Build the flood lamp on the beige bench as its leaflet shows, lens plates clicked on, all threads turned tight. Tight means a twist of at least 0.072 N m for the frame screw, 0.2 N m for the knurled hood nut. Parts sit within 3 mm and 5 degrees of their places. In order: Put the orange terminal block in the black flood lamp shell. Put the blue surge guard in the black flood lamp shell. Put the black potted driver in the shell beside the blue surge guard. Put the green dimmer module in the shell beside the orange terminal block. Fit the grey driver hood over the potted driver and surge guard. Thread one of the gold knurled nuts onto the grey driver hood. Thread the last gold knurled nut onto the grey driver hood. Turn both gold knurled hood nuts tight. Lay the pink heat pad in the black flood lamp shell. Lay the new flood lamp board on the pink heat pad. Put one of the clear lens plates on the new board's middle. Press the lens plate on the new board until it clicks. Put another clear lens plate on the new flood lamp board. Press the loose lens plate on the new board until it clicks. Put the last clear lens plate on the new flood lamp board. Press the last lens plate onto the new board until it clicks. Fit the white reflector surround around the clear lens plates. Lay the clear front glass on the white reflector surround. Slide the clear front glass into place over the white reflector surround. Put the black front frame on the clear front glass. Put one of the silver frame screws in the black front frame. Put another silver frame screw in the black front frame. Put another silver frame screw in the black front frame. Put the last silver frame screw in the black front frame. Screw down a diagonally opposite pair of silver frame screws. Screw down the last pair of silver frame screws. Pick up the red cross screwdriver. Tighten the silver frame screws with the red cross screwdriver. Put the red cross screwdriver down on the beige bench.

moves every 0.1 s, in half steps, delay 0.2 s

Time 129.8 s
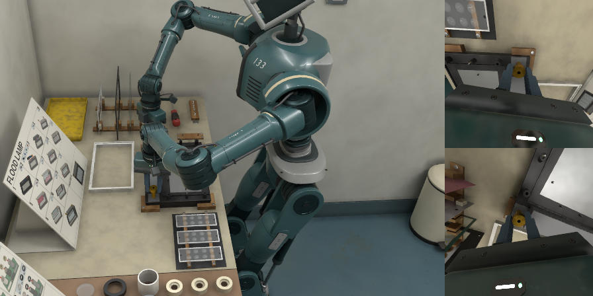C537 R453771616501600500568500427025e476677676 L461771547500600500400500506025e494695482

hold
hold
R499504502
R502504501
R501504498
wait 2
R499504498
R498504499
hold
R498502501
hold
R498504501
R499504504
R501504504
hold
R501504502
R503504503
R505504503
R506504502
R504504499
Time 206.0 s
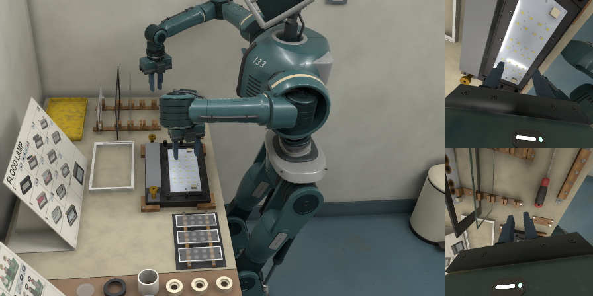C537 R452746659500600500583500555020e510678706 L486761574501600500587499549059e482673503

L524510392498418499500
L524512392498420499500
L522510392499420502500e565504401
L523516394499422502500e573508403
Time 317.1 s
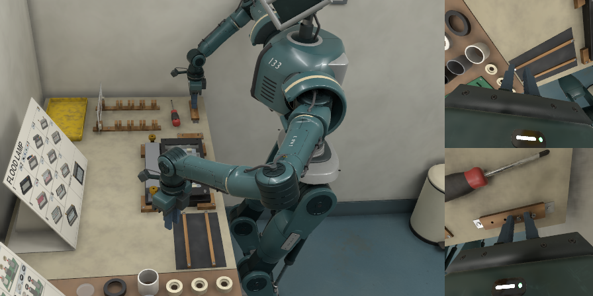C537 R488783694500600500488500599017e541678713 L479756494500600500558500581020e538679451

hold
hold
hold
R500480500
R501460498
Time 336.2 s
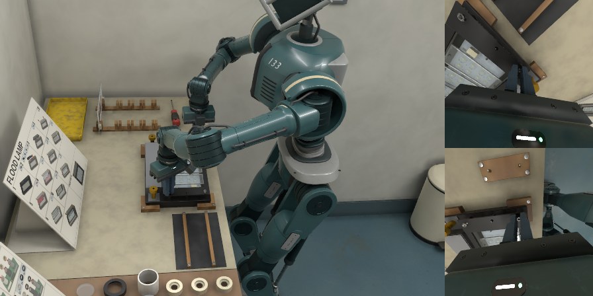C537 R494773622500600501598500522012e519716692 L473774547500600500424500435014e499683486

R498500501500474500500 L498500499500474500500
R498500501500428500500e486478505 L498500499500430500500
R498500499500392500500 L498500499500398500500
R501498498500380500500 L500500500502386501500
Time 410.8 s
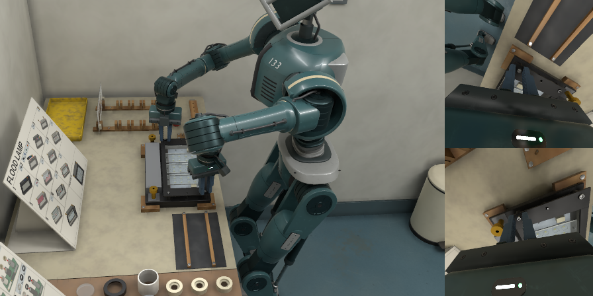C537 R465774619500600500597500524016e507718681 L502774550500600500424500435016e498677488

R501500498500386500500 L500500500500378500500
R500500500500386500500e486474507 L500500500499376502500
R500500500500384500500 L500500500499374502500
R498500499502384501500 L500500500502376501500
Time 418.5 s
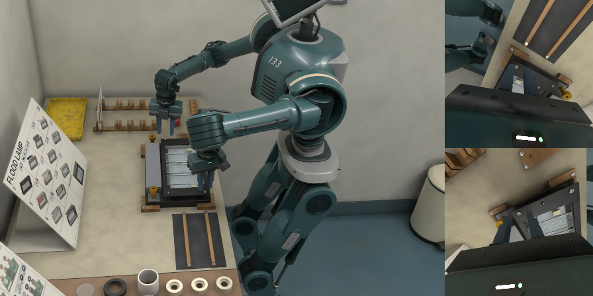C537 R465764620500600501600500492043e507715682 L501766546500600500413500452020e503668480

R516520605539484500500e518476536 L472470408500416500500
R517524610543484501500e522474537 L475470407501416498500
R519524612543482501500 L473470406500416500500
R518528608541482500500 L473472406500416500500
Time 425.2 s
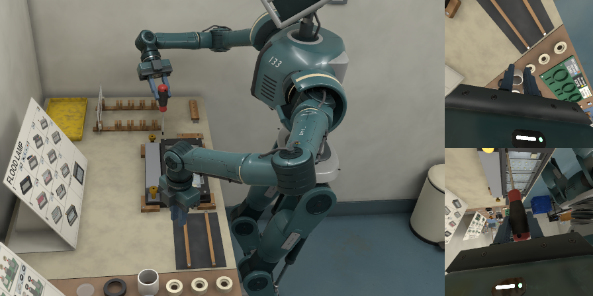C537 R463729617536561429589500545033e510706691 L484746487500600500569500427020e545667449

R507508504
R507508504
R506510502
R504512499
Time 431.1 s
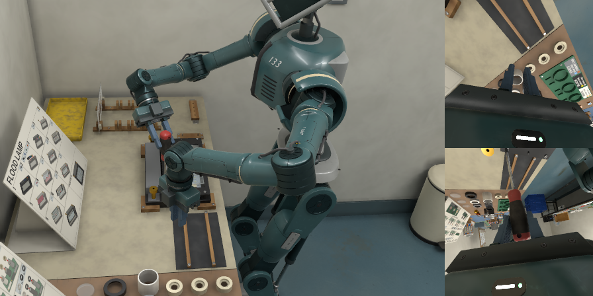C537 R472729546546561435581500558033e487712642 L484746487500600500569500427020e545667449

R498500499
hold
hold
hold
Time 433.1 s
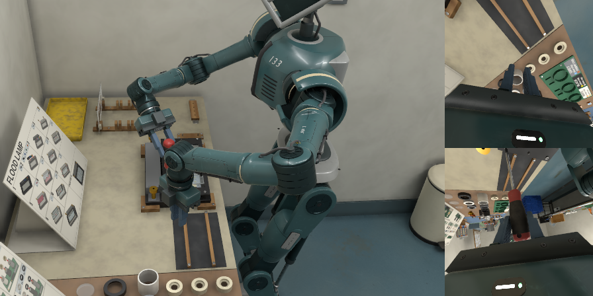C537 R475734545548560436580501560033e488714643 L484746487500600500569500427020e545667449

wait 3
R500502500500502500500
R500506500500506500500
R498506499500518500500
R498506499500530500500
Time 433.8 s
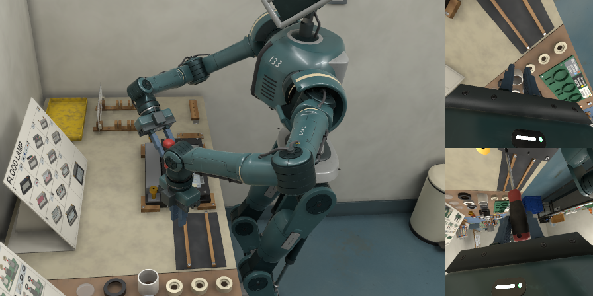C537 R475734545547560436580501559033e489714643 L484746487500600500569500427020e545667449

R498506499502538501500
R498506499502538501500
R498504501500538500500
R498504501500538500500
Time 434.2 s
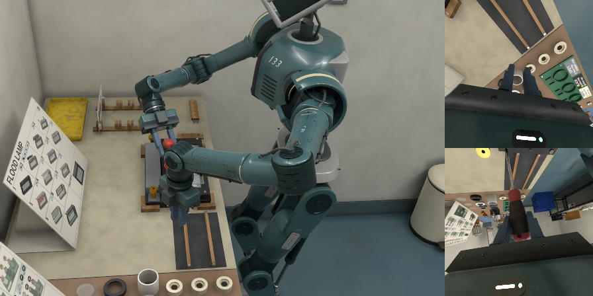C537 R475734545532560427591500541033e492718651 L484746487500600500569500427020e545667449

R498504501502538501500
R498504499502538501500
R498504501502540501500
R498504501502538501500
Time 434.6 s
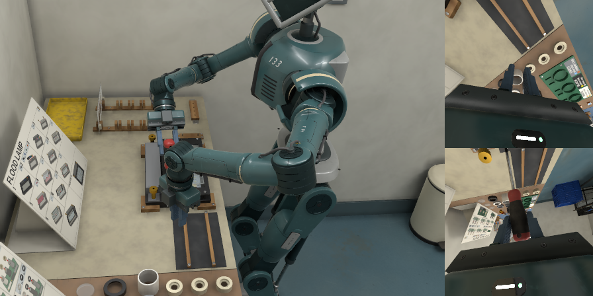C537 R474734545512560421599501516033e495720656 L484746487500600500569500427020e545667449

R498504501500524500500
hold
hold
hold
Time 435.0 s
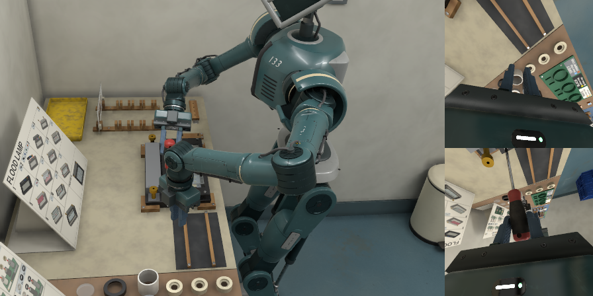C537 R474734545496560420600501496033e498722658 L484746487500600500569500427020e545667449

R498504499502488501500
R499504498502478501500e483480495
R499504498502482501500
R498502499502492501500
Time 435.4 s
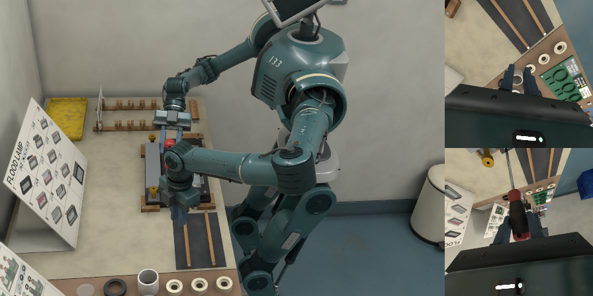C537 R474734545501560420600500501033e496720658 L484746487500600500569500427020e545667449

R500496500
R500490500
hold
hold
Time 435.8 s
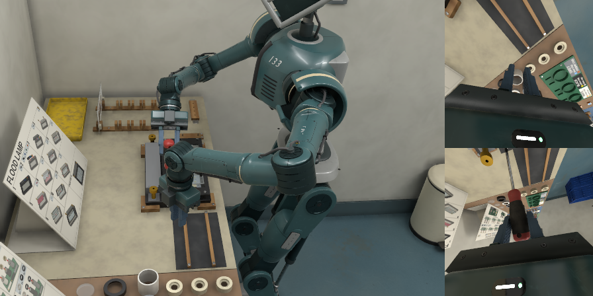C537 R474734545505560420600500507033e495719657 L484746487500600500569500427020e545667449

hold
R506482500500496500500
R516468500500490500500
R549472502500470500500
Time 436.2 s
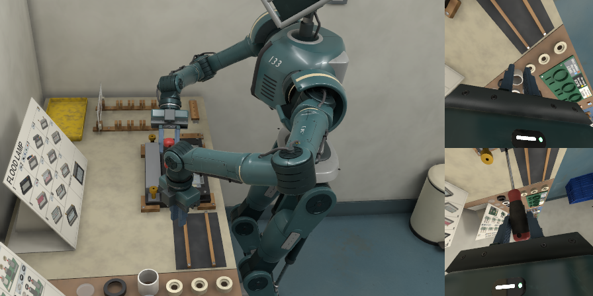C537 R474732545506561421600500508033e494718657 L484746487500600500569500427020e545667449

R583492505500450500500
R599502507498438499500
R597502509498440499500
R577502507501452498500
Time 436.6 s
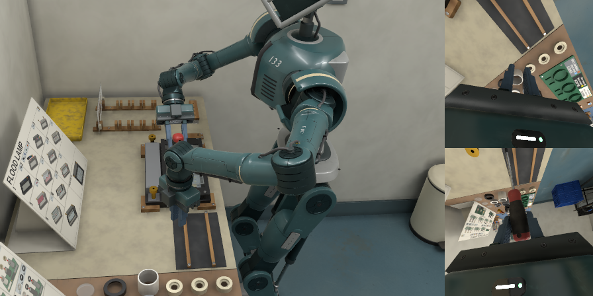C537 R489729546529560426593501537033e493717656 L484746487500600500569500427020e545667449

R552502505502466501500
R526502503500482500500
hold
R502500501
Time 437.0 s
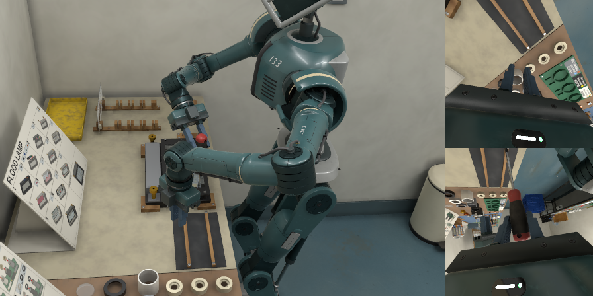C537 R500729547547560436580501560033e492718652 L484746487500600500569500427020e545667449

hold
hold
hold
R501502502
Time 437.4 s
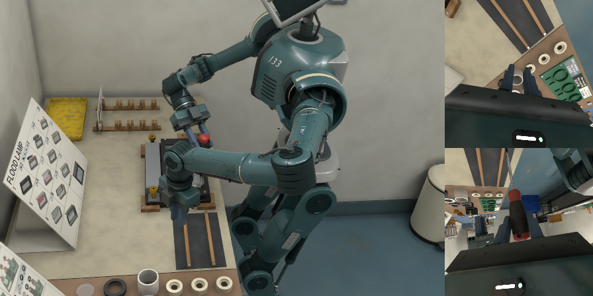C537 R501729547547560436580501560033e493718652 L484746487500600500569500427020e545667449

R505504503
R507506504
R507506506
R509506506
R509508504
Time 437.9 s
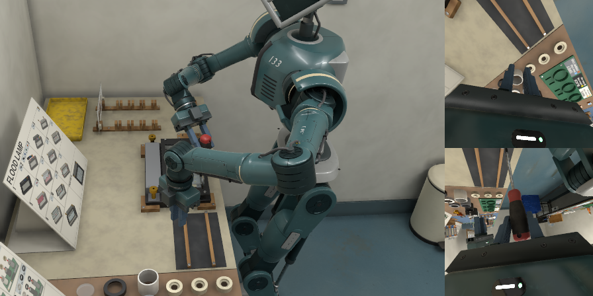C537 R502730548547560436580501560033e493718654 L484746487500600500569500427020e545667449

R507508504
R503510503
R502510501
R502512501
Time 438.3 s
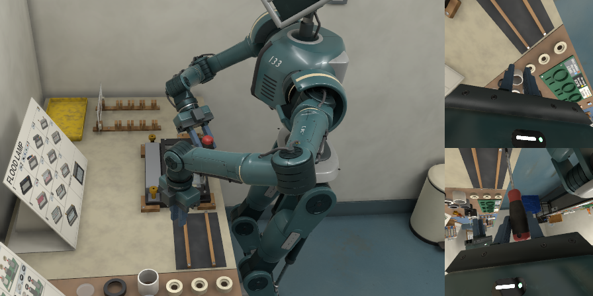C537 R503732549547560436580501560033e494719655 L484746487500600500569500427020e545667449

R502512501
R500512500
R500512500
R500500500
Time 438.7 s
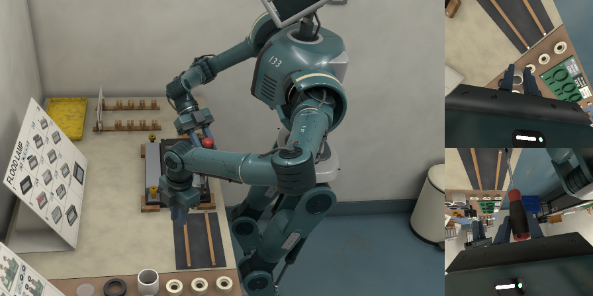C537 R504734549547560435580501560033e495720655 L484746487500600500569500427020e545667449

hold
hold
hold
hold
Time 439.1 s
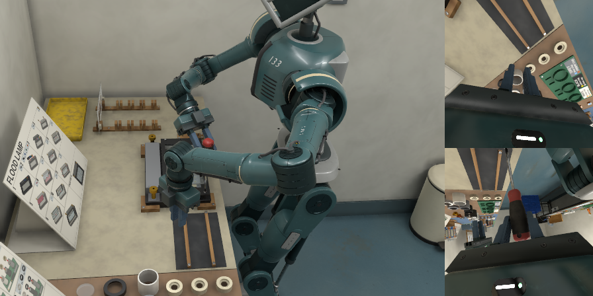C537 R504734549547560435580501560033e495720655 L484746487500600500569500427020e545667449

hold
R499502502
R499506502502504501500
R498506499502516501500
R498506499502528501500
R498506501502534501500
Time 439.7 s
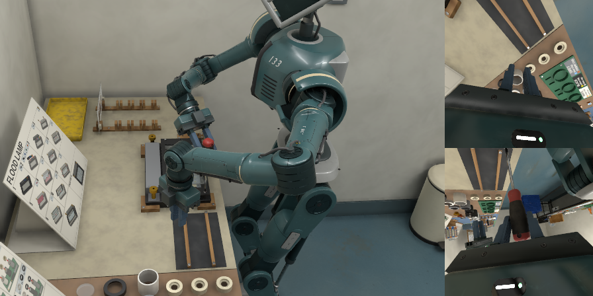C537 R504734549543560432584501554033e496721656 L484746487500600500569500427020e545667449

R498506501502536501500
R498506501502536501500
R498506501502536501500
R498506501502536499500
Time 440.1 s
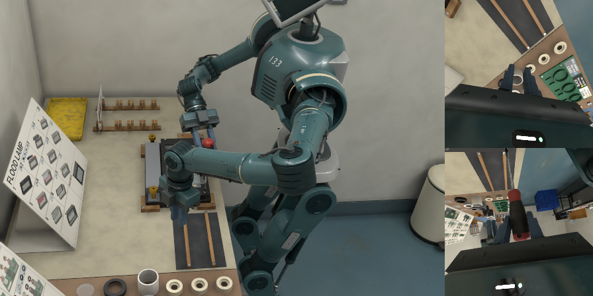C537 R503734549527560424594501534033e500723662 L484746487500600500569500427020e545667449

R498506501502536499500e531530502
R500506500502534499500e554556483
R500506500502534499500e585582460
R498506501502524499500e571564465
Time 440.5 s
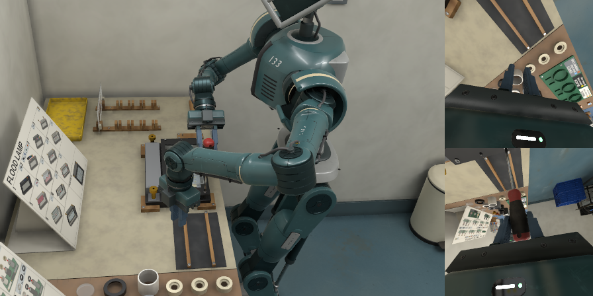C537 R503734549506560420600501508033e507729662 L484746487500600500569500427020e545667449

hold
hold
hold
R498506499502488499500e502504492
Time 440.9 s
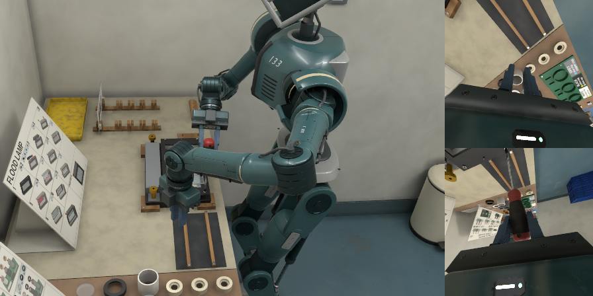C537 R503734549500560420600501501033e515737658 L484746487500600500569500427020e545667449

R498506499502478499500e499504487
R498506499502480499500
R500504500
R500498500
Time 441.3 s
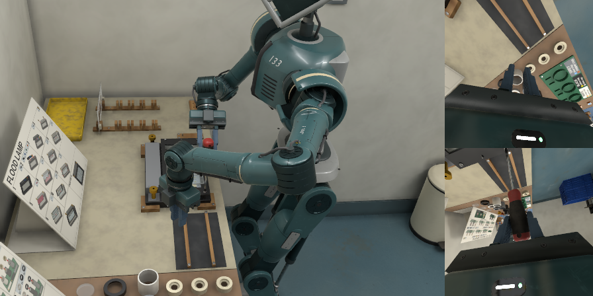C537 R503734549509560420599500512033e515737656 L484746487500600500569500427020e544667449

R500492500
hold
hold
hold
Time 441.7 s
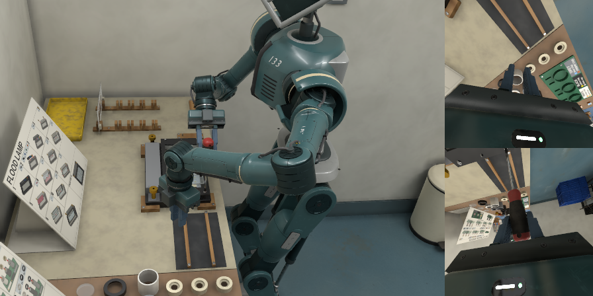C537 R503733549510561421599500513033e514737655 L484746487500600500569500427020e544667449

R498482506
R498466516498498499500
R492472547500494500500
R488490579500488500500
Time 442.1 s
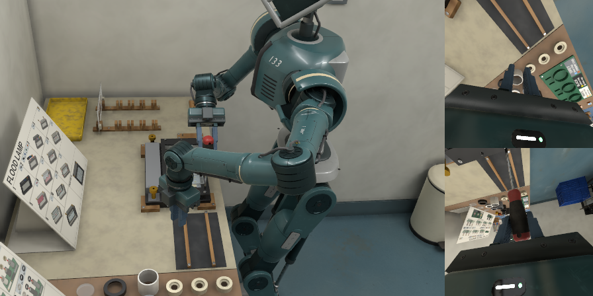C537 R502729550510560421599500513033e512736656 L484746487500600500569500427020e545666449

R484498601500486500500
R487500608500484500500
R487502608500484500500
R484502610500484500500
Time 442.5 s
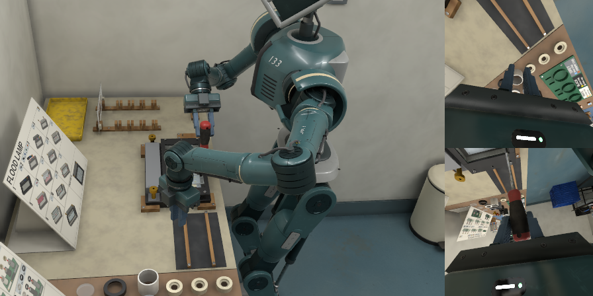C537 R500728569517561422598500522033e516730673 L484746487500600500569500427020e545667449

R482502609500484500500
R484502610500484500500
R484502610500484500500e540458560
R485502608500486500500e537460549
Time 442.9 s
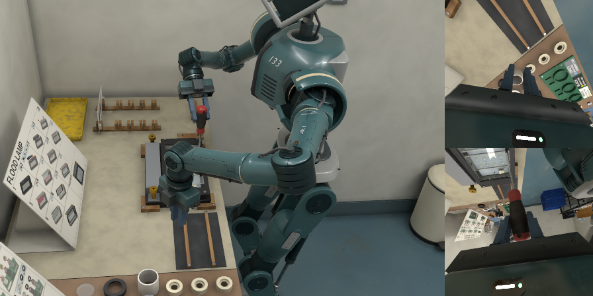C537 R496728591526560424595500533033e524720690 L484746487500600501569500427020e545667449

R483502605500486500500
R485502597500486500500
R489500576501488498500
R495502552502492499500
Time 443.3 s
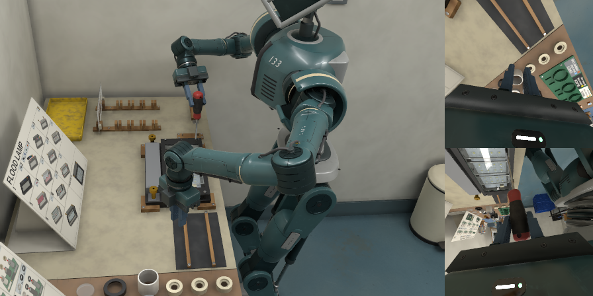C537 R492729613533560427591501542033e531712700 L484746487500600501569500427020e545667449

R497502528
R499502512500498500500
hold
hold
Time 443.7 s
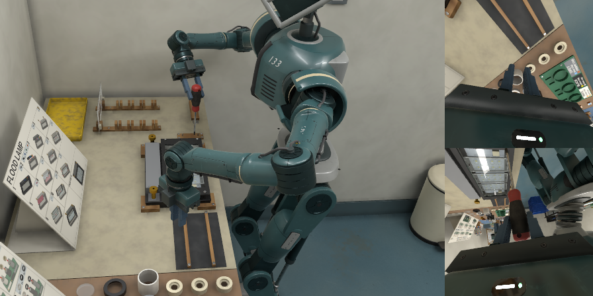C537 R491729620536560429589500545033e532709702 L484746487500600500569500428020e545667449

hold
R502502501
R506504502
R508506502
R510506503502500501500
R510506503
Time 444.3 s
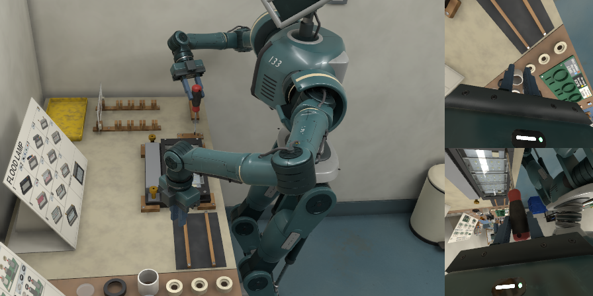C537 R492730620536560429589500545033e533709702 L484746487500600500569500427020e545667449

R508508502
R506510502
R504510501
R502510501
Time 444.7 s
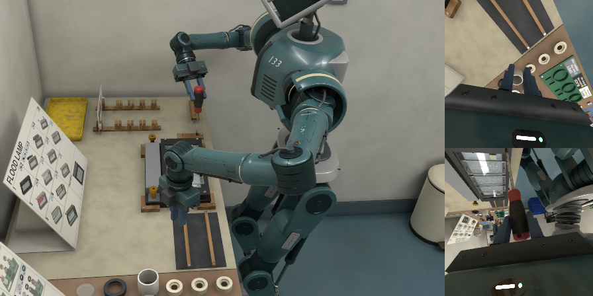C537 R494731621536561429589500545033e535708703 L484746487500600500569500427020e545667449

R500512500
R501512498
R501512498
R502512501
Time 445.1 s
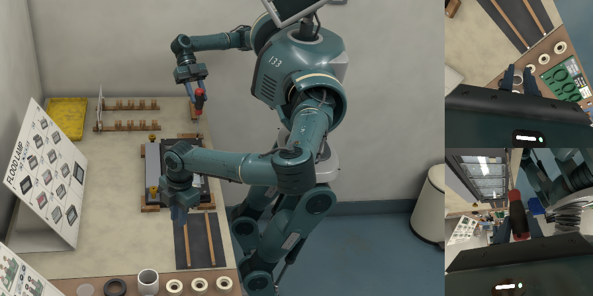C537 R494733621536561429589500545033e536709703 L484746487500600500569500427020e545667449

R500500500
hold
R500500500
hold
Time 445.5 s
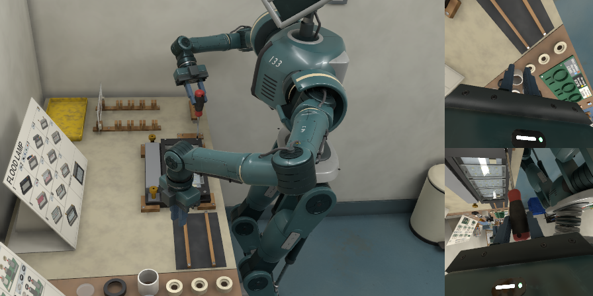C537 R494734621536561429589500545033e536709703 L484746487500600500569500427020e545667449

hold
hold
hold
R500502500500502500500
R500506500500506500500
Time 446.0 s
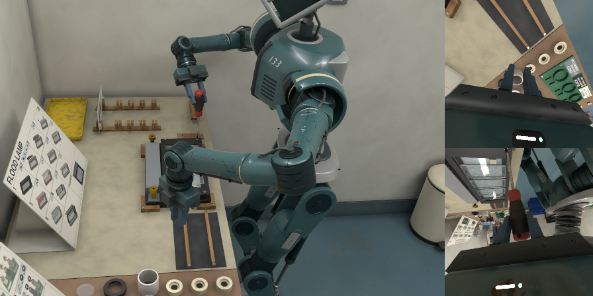C537 R494734621536561429589500545033e536709703 L484746487500600500569500427020e545667449

R500506500500518500500
R500506500502530501500
R500506500502538501500
R498506499502540501500
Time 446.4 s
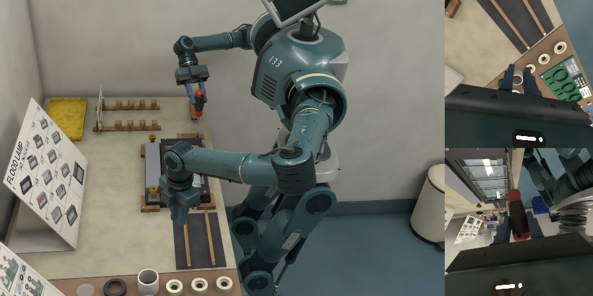C537 R494734621527560425594501534033e540705706 L484746487500600500569500427020e545667449

R498506499502540499500
R498506499502538499500e551482511
R499506502500540500500
R499506502500538500500
